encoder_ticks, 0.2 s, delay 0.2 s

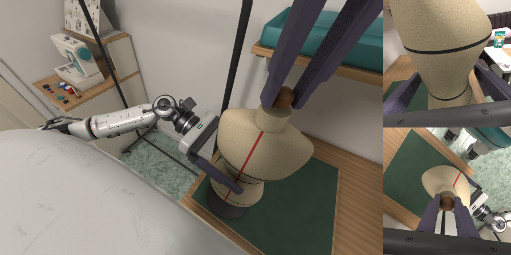R joints 129 6 -85 83 -52 102 -126, 346 32 458, 1 0 -100, -47 88 0, 29. L joints 22 51 -35 121 -64 52 -63, 350 23 244, -3 -97 -25, -100 3 0, 114. Torso joints 401. Base. Camera 135 43 587, 55 36 -75, 55 -83 0
3516,2119,1076,2989,1454,3207,614,29,2293,2631,1647,3419,1323,2637,1335,114,401,0,0,2048

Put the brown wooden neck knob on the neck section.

3513,2120,1075,2995,1452,3203,615,16,2293,2631,1647,3420,1323,2637,1335,71,401,0,0,2048
